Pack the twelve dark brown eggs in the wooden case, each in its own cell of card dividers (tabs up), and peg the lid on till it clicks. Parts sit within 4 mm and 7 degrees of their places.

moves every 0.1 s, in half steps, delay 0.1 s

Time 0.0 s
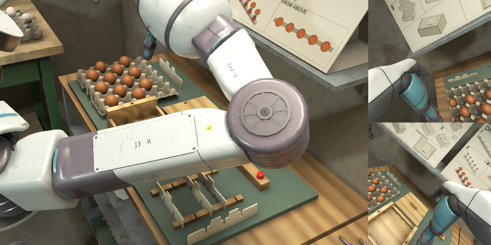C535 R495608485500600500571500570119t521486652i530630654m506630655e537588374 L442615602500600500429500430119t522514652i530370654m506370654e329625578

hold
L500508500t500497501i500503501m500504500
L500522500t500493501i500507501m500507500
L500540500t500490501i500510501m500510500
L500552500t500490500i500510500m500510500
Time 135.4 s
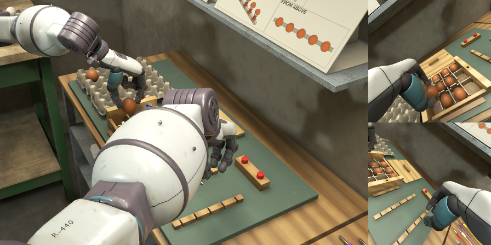C535 R521654424500600500562500579019t521538653i530578655m506577655e463590297 L467661498500600500413499451020t522470653i522415654m509445579e358632554

L539502401e585510446
L535506408e577508446
L527516431501500498500e553510458
L515526459
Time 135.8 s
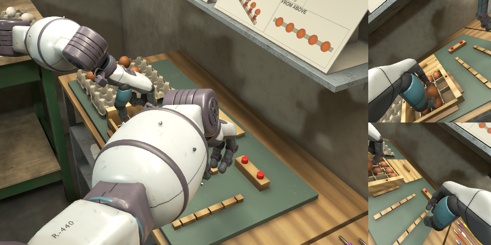C535 R521654424500600500562500579019t521538653i530578655m506577655e463590297 L475661478500600500413499451020t522470653i522415654m509445579e373634544

L505526483
L501514496
hold
L500504500
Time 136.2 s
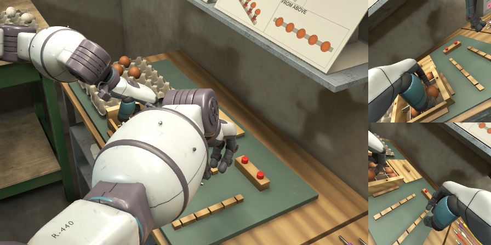C535 R521654424500600500562500579019t521538653i530578655m506577655e463590297 L476666474500600500413500451020t522470653i522415654m509445579e374636542

hold
hold
hold
L499512502500498500500
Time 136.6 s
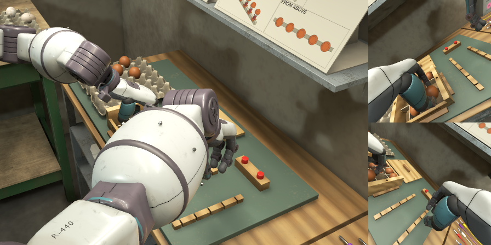C535 R521654424500600500562500579019t521538653i530578655m506577655e463590297 L476666474500600500413500451020t522470653i522415654m509445579e374636542

L499524502
L500532500
L502532501
L500532500
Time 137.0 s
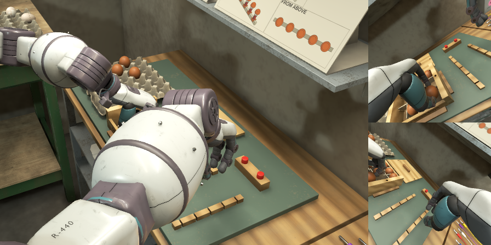C535 R521654424500600500562500579019t521538653i530578655m506577655e463590297 L476672475500600500413500450020t522470653i522415654m509445579e372639542

L500528500
L500516500e498500501
Le499494502
hold
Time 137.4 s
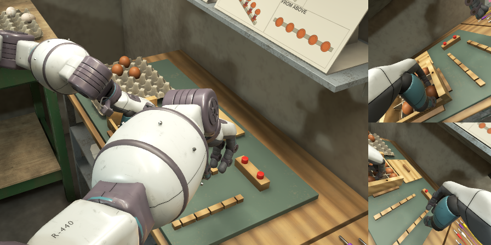C535 R521654424500600500562500579019t521538653i530578655m506577655e463590297 L476676475500600500413500450020t522470653i522415654m509445579e372640542

hold
Lt501493499i501507499
Lt500498500i500502500
Lt500501500i500499500
hold
Lt500501500i500499500
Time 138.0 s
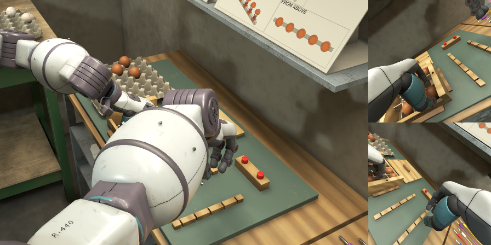C535 R521654424500600500562500579019t521538653i530578655m506577655e463590297 L476676475500600500413500450021t521471653i522414655m509445579e372640542

Lt500503500i500497500m500501505
Lm500500507
Lm500500507
L500496500m500500507
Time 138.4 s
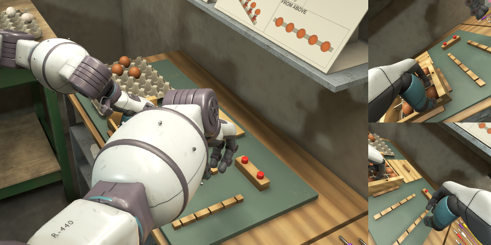C535 R521654424500600500562500579019t521538653i530578655m506577655e463590297 L476676475500600500413500450025t521473653i522411655m509445584e372640542

L499470502m500500506
L498442508m500500505
L494436538500502500500
L489452574e463466544
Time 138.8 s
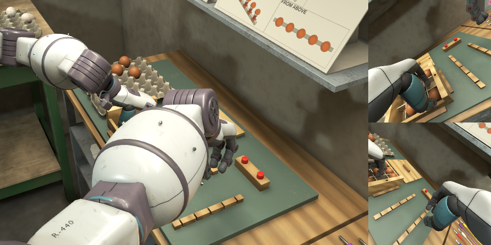C535 R521654424500600500562500579019t521538653i530578655m506577655e463590297 L476668476501600500413500450025t521473653i522411655m509445592e371636544

L486474600499504502500e440472554
L483490609499504502500e428480553
L483500611500504500500m500500501e423486550
L483502611500504500500e424488546
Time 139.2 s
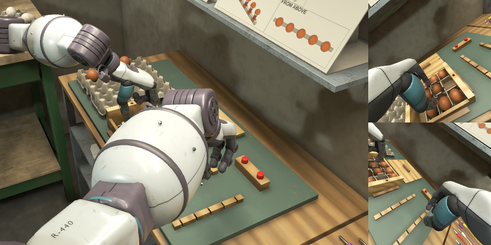C535 R521653424500600500562500579019t521538653i530578655m506577655e463590297 L473663497500600500412500453025t521473653i522411655m509445592e358631555

L483502611500506500500e425488540
L483500611e429486535
L483498611500504500500e432484531
L483500611500504500500e435484528
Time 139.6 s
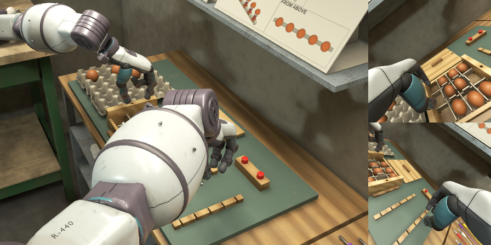C535 R521653424500600500562500579019t521538653i530578655m506577655e463590297 L469663520500600500410500456025t521473653i522411655m509445593e343628562

L483500611500504500500e440486523
L483500609500504500500e443486520
L483500609500504500500e448486517
L483500611501504498500e452484516
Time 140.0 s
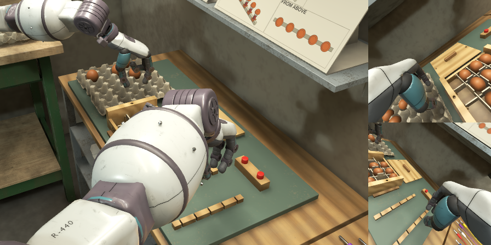C535 R521654424500600500562500579019t521538653i530578655m506577655e463590297 L465663543499600500409499459025t521473653i522411655m509445593e331625566

L483500611501504498500e457486513
L483500609501504498500e464488511
L484500607500504500500e469488508
L486506600500504500500e476492506
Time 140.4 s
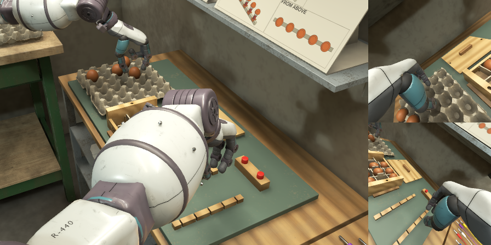C535 R521654424500600500562500579019t521538653i530578655m506577655e463590297 L462663567500600500408500462025t521473653i522411655m509445593e323622569

L490514576
L494526546500502500500
L497524520
L498514506
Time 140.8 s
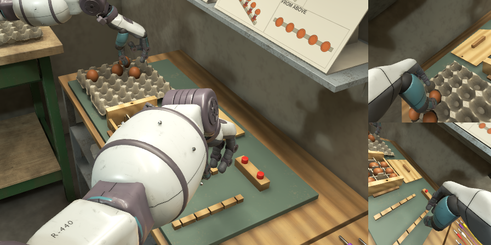C535 R521654424500600500562500579019t521538653i530578655m506577655e463590297 L459667581499600499407499464025t521473653i522411655m509445593e321623569

L500506500
hold
hold
hold
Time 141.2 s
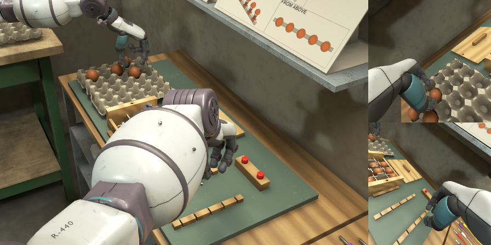C535 R521654424500600500562500579019t521538653i530578655m506577655e463590297 L459668581500600500407500464025t521473653i522411655m509445593e321623569

hold
L499518502501500498500t500503500i499498500
L499536502
L498544501t500502500
L499536502i500499500
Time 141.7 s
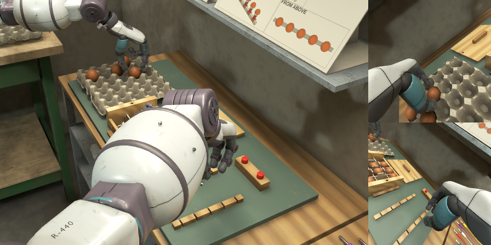C535 R521654424500600500562500579019t521538653i530578655m506577655e463590297 L459674581500600500407500464028t521476653i522409655m509445593e320626568

L500520500
hold
L500500500
hold
Lt500499500i500502500
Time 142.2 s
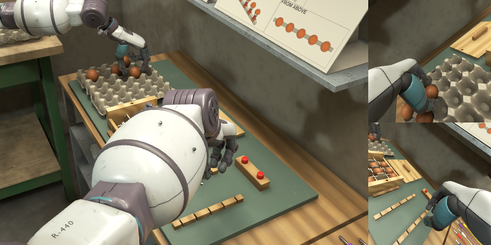C535 R521654424500600500562500579019t521538653i530578655m506577655e463590297 L459677581500600500407500464028t521476653i522409655m509445593e320627568

Lt500495500i500505500
hold
Lt500496500i501505500
Lt500497500i500500499
Lt500497500i500499500
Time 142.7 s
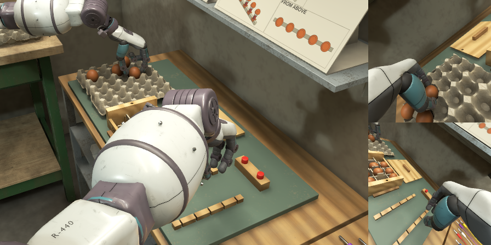C535 R521654424500600500562500579019t521538653i530578655m506577655e463590297 L459677581500600500407500464022t521471653i522413655m509445593e320627568

Lt500499500i500504500
Lt500495499i501508499m500500497
Lt501491498i502512498m500501496
Lm500501496
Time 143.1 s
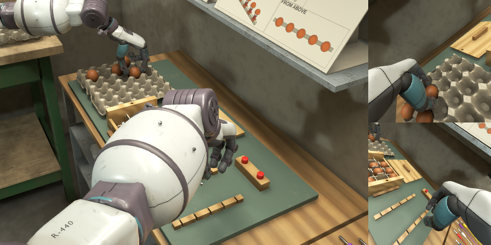C535 R521654424500600500562500579019t521538653i530578655m506577655e463590297 L459677581500600500407500464020t521470653i522414655m509445591e320627568

Lt501490498m500500496
Li501511498m500500496
Lm500500496
Lm500500496
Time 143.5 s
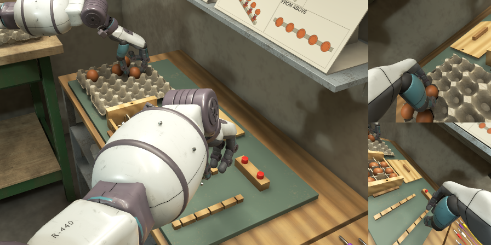C535 R521654424500600500562500579019t521538653i530578655m506577655e463590297 L459677581500600500407500464019t522469653i523414655m509446586e320627568

hold
L501494498m500500496
L500468500
L501440496e502472507
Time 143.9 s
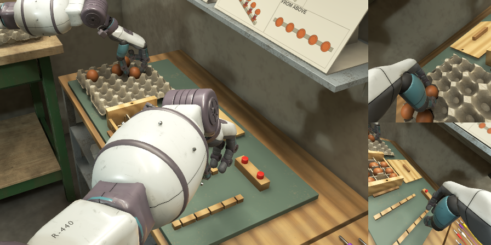C535 R521654424500600500562500579019t521538653i530578655m506577655e463590297 L459676581500600500407500464019t522470653i522414655m509446581e320626568

L507424475m500499498e511468507
L514428446500502500500e517472505
L522456417500504500500
L529482400500506500500
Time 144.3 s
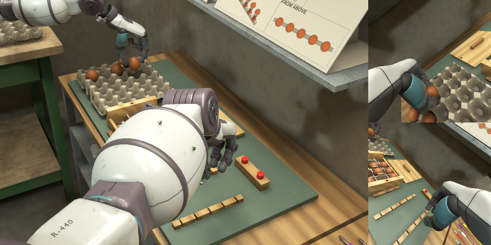C535 R521654424500600500562500579019t521538653i530578655m506577655e463590297 L461661574501600500407501464020t522470653i522414655m509445579e323621569

L531502392499506502500
L531502392499504502500
L529500392499504502500e549508486
L529500392500506500500e549506486
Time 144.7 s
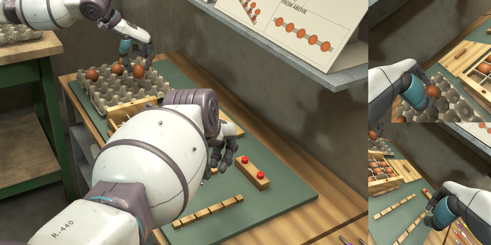C535 R521654424500600500562500579019t521538653i530578655m506577655e463590297 L468661551500600500405500468020t522470653i522414655m509445579e333624566

L529498392500506500500e552508483
L529500392500504500500e558512478
L531498390500504500500e563510475
L529502392500506500500e563510473
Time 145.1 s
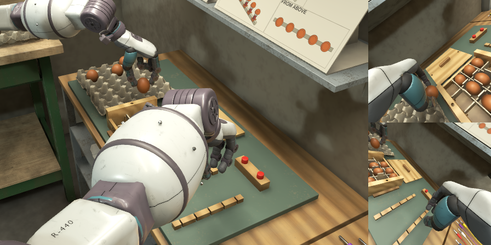C535 R521653424500600500562500579019t521538653i530578655m506577655e463590297 L474661529500600500404500471020t522470653i522414655m509445579e345626562

L531500392e566510470
L529500392498504499500e567510466
L529500392500506500500e570510463
L529500392500506500500e569508460
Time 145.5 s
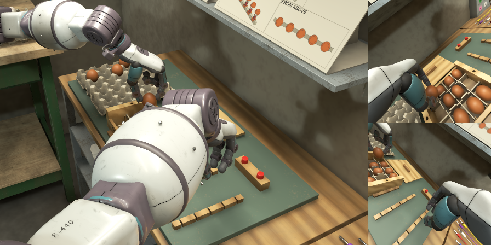C535 R521654424500600500562500579019t521538653i530578655m506577655e463590297 L480661506500600500403500474020t522470653i522414655m509445579e358628555

L528502394500504500500e570508457
L528504402500504500500e564508455
L520516427e545514464
L512526456e523516477
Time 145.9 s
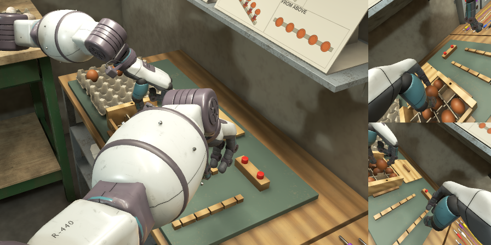C535 R521654424500600500562500579019t521538653i530578655m506577655e463590297 L487662484500600501403500477020t522470653i522414655m509445579e371630547

L503526482498502499500
L501514496
hold
L500504500
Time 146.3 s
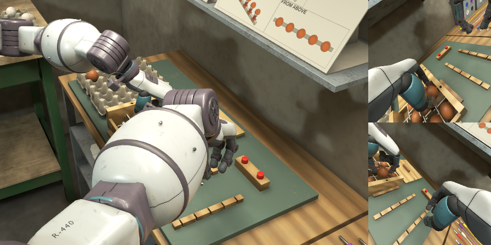C535 R521654424500600500562500579019t521538653i530578655m506577655e463590297 L487666481500600500402500478020t522470653i522414655m509445579e372632545

hold
hold
hold
L501514502500498500500
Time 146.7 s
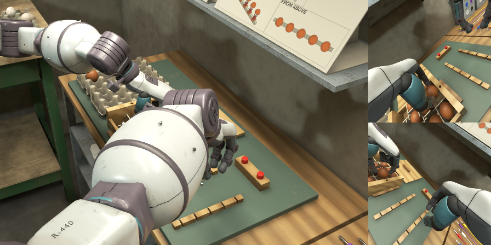C535 R521654424500600500562500579019t521538653i530578655m506577655e463590297 L487667480500600500402500478020t522470653i522414655m509445579e372633545

L501530502
L502538501
L500534500
L500520500
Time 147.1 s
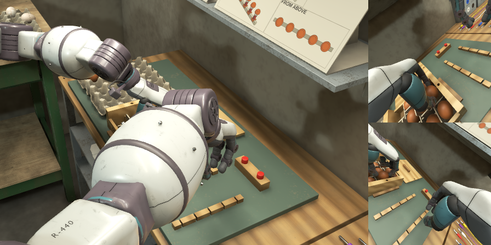C535 R521654424500600500562500579019t521538653i530578655m506577655e463590297 L488673481500600500403500477020t522470653i522414655m509445579e371636544

hold
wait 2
Lt501493499i501508499
L500502500t500498500i500503500
Lt500501500i500499500
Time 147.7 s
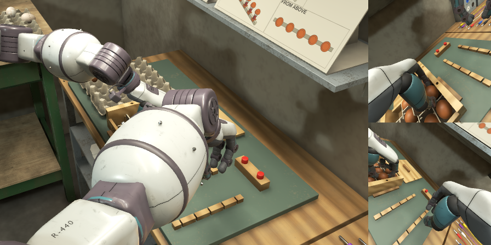C535 R521654424500600500562500579019t521538653i530578655m506577655e463590297 L488674481500600500403500477020t522470653i522414655m509445579e370637544

hold
hold
Lt500502500i500497500m500501504
Lm500501508
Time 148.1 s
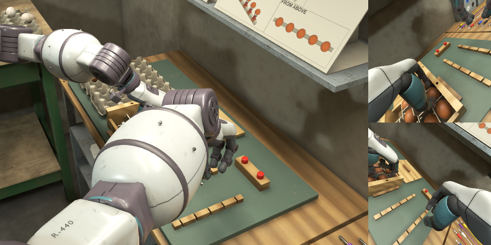C535 R521654424500600500562500579019t521538653i530578655m506577655e463590297 L488674481500600500403500477021t521471653i522413655m509445579e370637544

Lt500502500m500502509
L500494500m499500508
L497468503m499499506e504478507
L494442515502498501500m500500503
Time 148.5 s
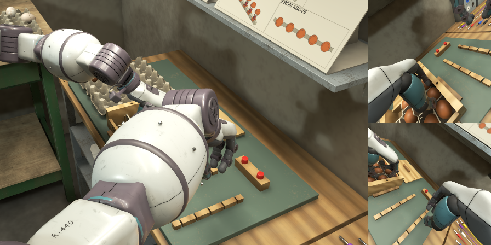C535 R521654424500600500562500579019t521538653i530578655m506577655e463590297 L488673481500600500403500477024t521473653i522410655m509446590e371635545

L481444549502496501500m500500502
L466466582499494502500
L456484604498492499500m500499501e428484551
L455494608500492500500e423486550
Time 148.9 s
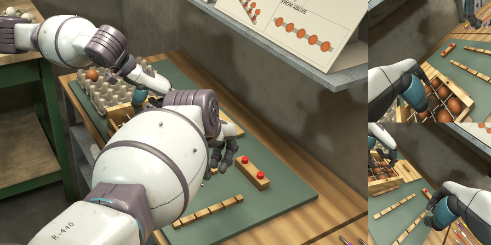C535 R521654424500600500562500579019t521538653i530578655m506577655e463590297 L483664493500600500403500474024t521473653i522410655m508446592e362630553

L455500608500492500500e420490545
L455502606499492502500e421490539
L455502606499492502500e422488535
L455500606500492500500e423488531
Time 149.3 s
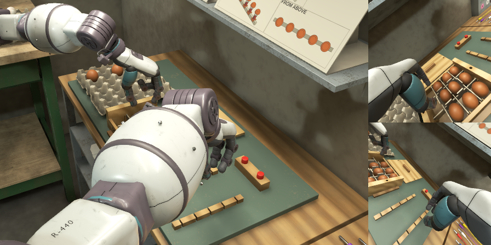C535 R521654424500600500562500579019t521538653i530578655m506577655e463590297 L473663515500600500405500469024t521473653i522410655m509446593e345628561

L455500606500490500500e424488529
L455500608500490500500e427486526
L456498608500492500500e428486522
L455500606500492500500e431486519
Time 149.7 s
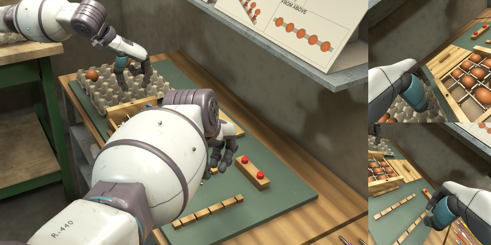C535 R521654424500600500562500579019t521538653i530578655m506577655e463590297 L463663538500600500407500463024t521473653i522410655m509446593e329625567

L455500606500492500500e434484515
L455500606500492500500e439484513
L457498606502492501500e441484511
L456502604502492501500e446486508
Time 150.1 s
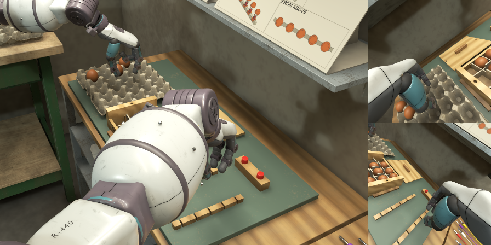C535 R521653424500600500562500579019t521538653i530578655m506577655e463590297 L454663560500600500410500457024t521473653i522410655m509446593e316622570

L456502604500490500500e448486507
L459504599500492500500e455488505
L468516574500494500500e468496502
L479524546500496500500
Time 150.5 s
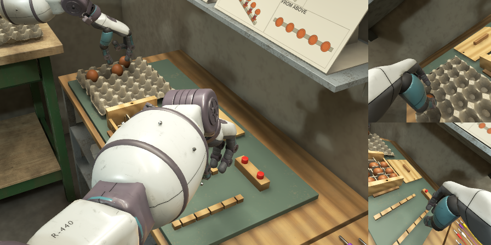C535 R521654424500600500562500579019t521538653i530578655m506577655e463590297 L445664582500600500412500452024t521473653i522410655m509446593e306620571

L492524521
L498512508
L500506500
hold
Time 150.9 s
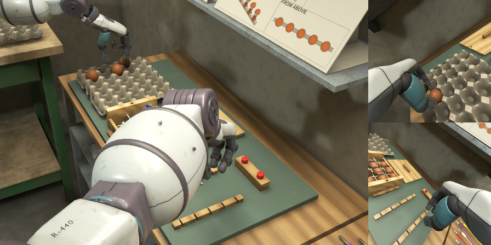C535 R521654424500600500562500579019t521538653i530578655m506577655e463590297 L443668586500600500413500451024t521473653i522410655m509446593e305621571

hold
hold
hold
L500520500t500503500i499498499
L500536500
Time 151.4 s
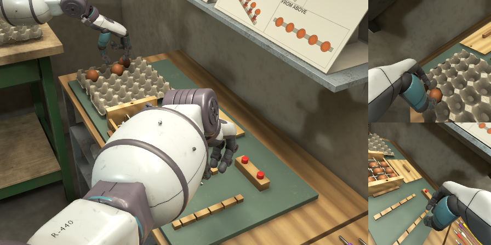C535 R521654424500600500562500579019t521538653i530578655m506577655e463590297 L443668586500600500413500451025t521473653i522410655m509446593e305621570

L500544500i499498500
L501534502
L499522502
hold
